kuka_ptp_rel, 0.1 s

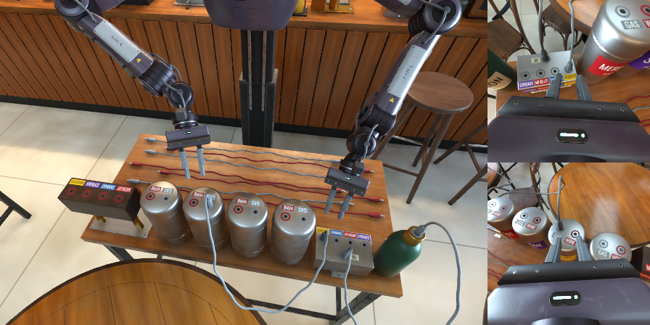R joints 70 47 -105 109 -7 -42 88, 558 -70 270, 73 30 -62, 43 -90 6, 28. L joints 37 66 -83 90 2 -11 77, 540 319 142, 70 -22 -68, -26 -96 4, 28. Torso joints 914. Base. Camera 966 160 859, -61 -14 -78, -19 98 -3

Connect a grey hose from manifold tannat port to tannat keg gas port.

R: PTP_REL {A1 0.97, A2 1.39, A3 0.20, A4 0.87, A5 -3.37, A6 1.24, A7 -0.61}
L: PTP_REL {A1 1.94, A2 0.43, A3 0.23, A4 -0.91, A5 -5.48, A6 3.20, A7 -0.31}
